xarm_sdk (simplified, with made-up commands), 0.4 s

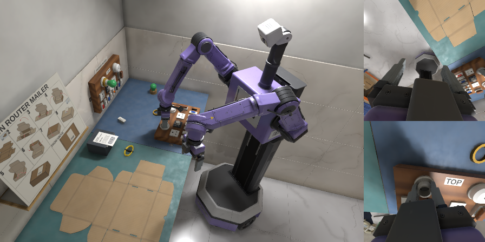R 453 -286 65, 0 0 -100, -43 -90 0, 33. L 554 141 274, 0 0 -100, 0 -100 0, 94. Base. Camera 991 684 1162, -41 -60 -69, -86 50 7
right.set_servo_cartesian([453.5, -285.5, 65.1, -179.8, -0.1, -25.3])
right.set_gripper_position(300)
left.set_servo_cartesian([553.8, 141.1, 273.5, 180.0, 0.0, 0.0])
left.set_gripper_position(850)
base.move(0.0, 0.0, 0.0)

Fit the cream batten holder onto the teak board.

right.set_servo_cartesian([452.9, -286.4, 55.1, -179.8, -0.2, -25.3])
right.set_gripper_position(1)
left.set_servo_cartesian([554.1, 140.7, 273.3, 180.0, 0.0, 0.0])
base.move(0.1, 0.0, 0.0)
